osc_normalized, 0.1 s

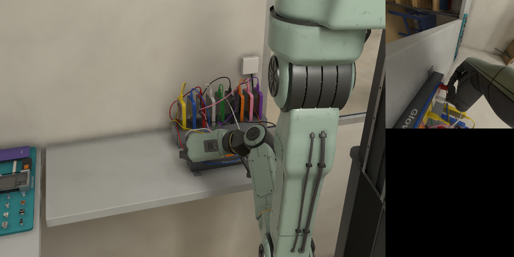R 258 -504 912, 23 -87 -44, 97 26 0, 0, tips 20 51 126, 26 64 130, 8 53 77, -13 51 69. Camera 285 672 1612, -2 -88 -47, -100 2 -1

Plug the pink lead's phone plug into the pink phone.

[0.004, 0.008, 0.015, 0.000, 0.000, 0.000, 0.72, -0.004, -0.047, 0.006, -0.004, 0.049, 0.005, 0.000, -0.015, 0.022, 0.000, -0.015, 0.027]
